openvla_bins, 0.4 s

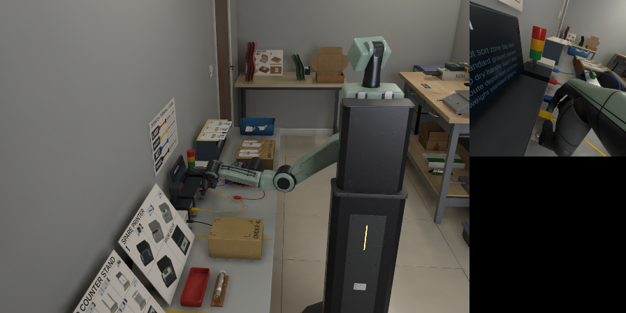R -160 184 2147, -31 82 49, 22 -44 87, 8, tips 21 38 128, 25 74 132, 8 54 75, -13 52 67. Base. Camera 1059, -3 -91 -40

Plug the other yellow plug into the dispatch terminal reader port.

129 120 125 128 128 128 13 128 129 128 128 128 128 128 128 128 128 128 128 128 128 128
